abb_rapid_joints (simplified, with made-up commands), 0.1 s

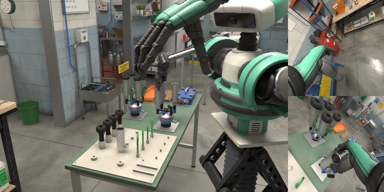R joints 75 120 -93 116 51 -74 102, 221 -647 278, 2 -1 -100, -6 -100 1, 35, tips 16 21 124, 25 71 125, 6 71 125, -10 43 56, -22 42 51. L joints 16 114 20 89 112 -87 7, 382 458 669, 0 1 -100, -100 0 0, 96, tips 15 12 123, 21 -106 124, 4 -106 125, -13 -107 122, -28 -104 102. Torso joints 386. Base. Camera 486 902 780, -11 -94 -34, -99 11 -1
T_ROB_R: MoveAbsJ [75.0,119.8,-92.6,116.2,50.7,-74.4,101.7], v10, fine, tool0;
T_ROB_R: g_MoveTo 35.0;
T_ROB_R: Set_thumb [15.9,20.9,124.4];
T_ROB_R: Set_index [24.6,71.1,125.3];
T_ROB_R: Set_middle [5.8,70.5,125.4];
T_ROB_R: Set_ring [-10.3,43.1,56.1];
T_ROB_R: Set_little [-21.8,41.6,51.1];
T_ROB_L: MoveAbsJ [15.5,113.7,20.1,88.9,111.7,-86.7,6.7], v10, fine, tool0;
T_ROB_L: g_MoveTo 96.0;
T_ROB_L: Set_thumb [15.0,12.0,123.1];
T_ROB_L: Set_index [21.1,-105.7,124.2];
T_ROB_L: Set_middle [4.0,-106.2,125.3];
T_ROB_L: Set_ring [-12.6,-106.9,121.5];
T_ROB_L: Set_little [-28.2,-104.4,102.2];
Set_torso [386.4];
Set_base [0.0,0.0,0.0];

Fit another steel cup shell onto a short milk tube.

T_ROB_R: MoveAbsJ [74.9,119.8,-92.8,116.1,50.7,-74.3,101.8], v10, fine, tool0;
T_ROB_R: g_MoveTo 20.7;
T_ROB_R: Set_thumb [15.9,31.8,122.4];
T_ROB_R: Set_index [22.6,65.2,124.3];
T_ROB_R: Set_middle [5.8,65.5,124.4];
T_ROB_R: Set_ring [-10.4,43.4,56.0];
T_ROB_R: Set_little [-21.1,40.7,51.8];
Set_base [0.0,-0.1,0.0];
